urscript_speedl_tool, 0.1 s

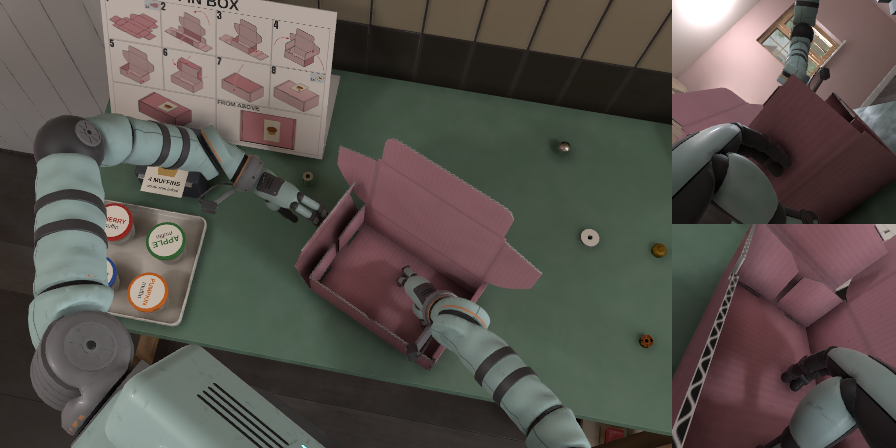R 142 1333 374, 0 100 1, -42 -1 91, 75, tips 12 -5 104, 17 82 105, 3 82 104. L -49 1249 501, 50 84 -22, -77 55 33, 46, tips 13 -10 105, 17 -68 105, 3 -69 105. Base. Camera 1347, 0 93 37, 100 0 0

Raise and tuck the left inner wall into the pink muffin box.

speedl(in_tool([0.000, 0.000, 0.000, 0.00, 0.00, 0.00]), a=5) # right
rq_move(18) # right
set_thumb([0.000, 0.000, 0.000]) # right
set_index([0.000, 0.000, 0.000]) # right
set_middle([0.000, 0.000, 0.000]) # right
speedl(in_tool([0.040, -0.139, 0.117, 0.39, 0.01, 0.00]), a=5) # left
rq_move(109) # left
set_thumb([0.000, 0.000, 0.000]) # left
set_index([0.000, 0.000, 0.000]) # left
set_middle([0.000, 0.000, 0.000]) # left
set_base([0.000, 0.000, 0.00])
